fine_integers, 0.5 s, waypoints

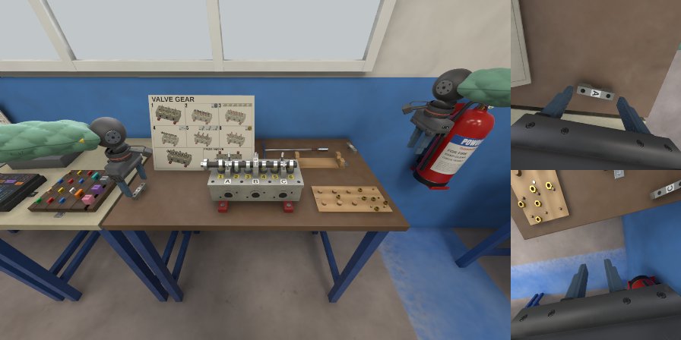R 733 -562 152, 0 0 -100, 100 -1 0, 31. L 656 424 44, 0 0 -100, -99 11 0, 80. Base. Head 0 39. Camera 145 -1 533, 77 0 -64, 0 -100 0
73284,-56241,15208,22261,22114,41,3076,65640,42441,4439,20883,-23399,-6,8025,0,0,0,-1,6815

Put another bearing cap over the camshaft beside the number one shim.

73301,-56220,15213,22264,22119,44,3076,65649,42430,1881,20883,-23399,22,8025,2,-2,3,-5,6816
